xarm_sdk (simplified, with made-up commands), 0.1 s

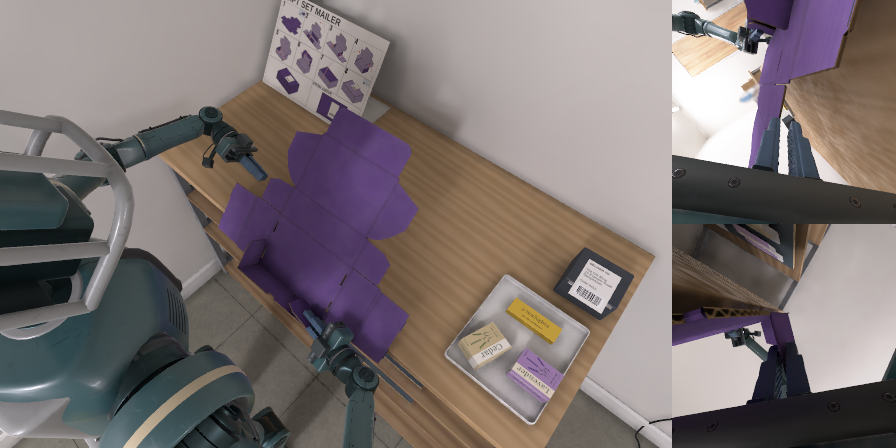R 338 -94 836, 17 97 -17, -73 1 -68, 7. L 510 235 950, -4 -95 -30, 70 19 -69, 10. Base. Camera 126 -406 1811, 39 38 -84, 68 -74 -2
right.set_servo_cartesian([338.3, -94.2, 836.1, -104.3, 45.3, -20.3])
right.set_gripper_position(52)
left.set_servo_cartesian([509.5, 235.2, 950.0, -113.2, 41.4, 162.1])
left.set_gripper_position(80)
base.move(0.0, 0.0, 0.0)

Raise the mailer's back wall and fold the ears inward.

right.set_servo_cartesian([340.7, -94.8, 834.2, -105.2, 45.6, -21.5])
right.set_gripper_position(0)
left.set_servo_cartesian([522.8, 226.3, 928.1, -112.8, 40.9, 162.7])
base.move(0.0, 0.1, 0.0)
